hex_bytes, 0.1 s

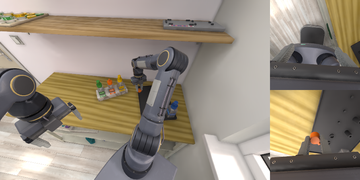R 35 584 542, 7 98 -17, 92 0 40, 26. L -258 361 138, 0 100 0, 59 0 81, 110. Base. Head -54 47. Camera 730, 0 74 68, 100 0 0

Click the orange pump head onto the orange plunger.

8BE6E776F81D8188D9CDA800800800800800800000800800800800800
